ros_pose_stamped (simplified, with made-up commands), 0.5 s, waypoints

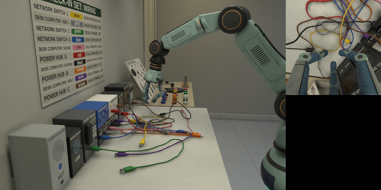R 534 -192 109, 20 2 -98, 98 2 20, 34, tips 0 -25 147, 22 12 146, -21 12 147. Base. Camera 354 903 381, 18 -96 -22, -98 -19 -1
pose: {position: {x: 0.5342, y: -0.1917, z: 0.1087}, orientation: {x: 0.696, y: 0.710, z: 0.078, w: 0.066}}
gripper: {position: 0.0338}
thumb: {thumb_x: 0.0000, thumb_y: -0.0251, thumb_z: 0.1468}
index: {index_x: 0.0216, index_y: 0.0124, index_z: 0.1463}
middle: {middle_x: -0.0213, middle_y: 0.0125, middle_z: 0.1467}
base: {forward: 0.0000, left: 0.0000, turn_left: 0.000}

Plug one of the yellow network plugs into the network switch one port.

pose: {position: {x: 0.5449, y: -0.2109, z: 0.0998}, orientation: {x: 0.688, y: 0.715, z: 0.090, w: 0.082}}
gripper: {position: 0.0337}
index: {index_x: 0.0212, index_y: 0.0130, index_z: 0.1463}
middle: {middle_x: -0.0213, middle_y: 0.0126, middle_z: 0.1466}
base: {forward: -0.0002, left: -0.0003, turn_left: 0.000}
